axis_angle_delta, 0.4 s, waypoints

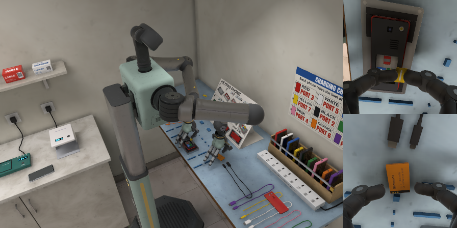R 373 -156 881, -1 1 -100, -98 -21 1, 38, tips 0 -29 129, 23 103 129, 0 27 131, -23 100 131. L 284 46 897, 1 1 -100, 100 6 1, 7, tips 0 14 128, 23 -91 138, 0 -10 130, -23 -91 138. Base. Camera -286 -1141 2066, 29 75 -59, 90 -43 -10

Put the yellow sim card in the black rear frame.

right position: 0.0 0.0 0.1; rotation: -0.21 -0.06 -0.98 0.7; gripper: 3.8; thumb: 0.0 -0.1 0.0; index: 0.0 0.0 0.0; middle: 0.0 0.1 0.0; ring: 0.0 0.3 -0.3
left position: -1.5 -2.2 -1.0; rotation: 0.12 0.11 0.99 0.5; gripper: 0.4; thumb: 0.0 -0.1 0.0; index: 0.0 0.0 0.0; middle: 0.0 0.2 -0.1; ring: 0.0 0.0 0.0
base: 0.0 0.0 0.0
